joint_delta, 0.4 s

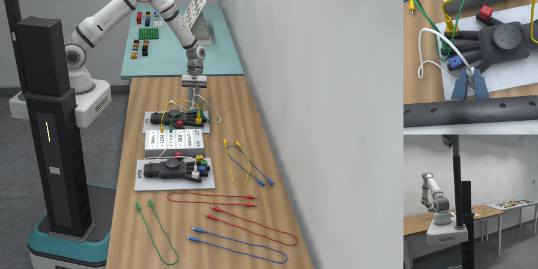R joints 63 45 104 -44 52 142, 179 -497 66, -57 -10 -82, -17 99 0, 10. Torso joints 502. Base. Camera -1698 -1009 1051, 84 21 -51, 25 -97 1

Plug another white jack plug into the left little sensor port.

R501497503500495498518 B500500500
